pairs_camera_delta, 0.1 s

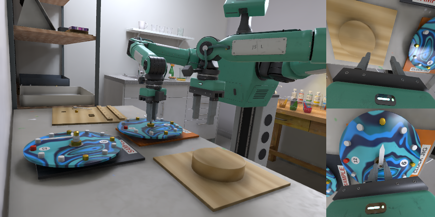R -47 38 917, -8 98 19, 66 -9 74, 17. L 125 29 709, -8 98 20, -50 -21 84, 60. Base. Camera 292, 8 -98 -19

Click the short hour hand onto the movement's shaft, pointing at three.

R: position x=-4 y=+0 z=+1 rotation rx=+0.4 ry=+0.0 rz=-0.1 grip=-17 | L: position x=+0 y=+0 z=+0 rotation rx=-0.1 ry=+0.0 rz=+0.0 | base forward=+0 left=+0 turn_left=+0.0
